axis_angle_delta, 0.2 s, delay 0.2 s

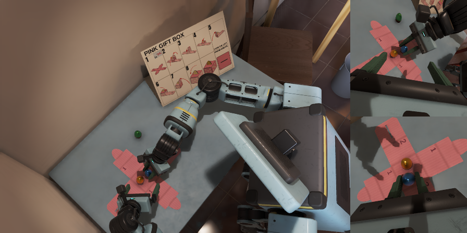R 619 83 43, 37 36 -86, 71 -70 1, 33. L 610 165 146, -3 -73 -69, -96 -16 22, 110. Base. Camera 401 377 1321, 11 -41 -91, -98 -19 -4

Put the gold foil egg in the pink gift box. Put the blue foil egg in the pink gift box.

right position: 0.1 0.1 -2.0; rotation: 0.47 -0.86 -0.22 0.1; gripper: 2.9
left position: 0.0 0.0 0.0; rotation: 0.39 -0.16 0.91 0.1
base: 0.0 0.0 0.0
